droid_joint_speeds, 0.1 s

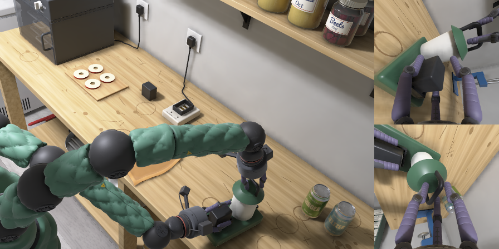R joints 23 24 9 62 -16 58 21, 627 -521 185, 34 -7 -94, 65 74 17, 37. L joints -65 79 30 23 -101 55 20, 537 -500 93, 95 -21 -21, 21 -4 98, 62. Torso joints 166. Camera -87 -807 1042, 58 47 -67, 70 -70 12

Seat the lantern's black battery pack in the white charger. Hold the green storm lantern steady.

[0.00, 0.00, 0.00, 0.00, 0.00, 0.00, 0.00, 0.99, 0.00, 0.02, -0.02, -0.01, 0.01, 0.00, -0.01, 0.74, 0.000]
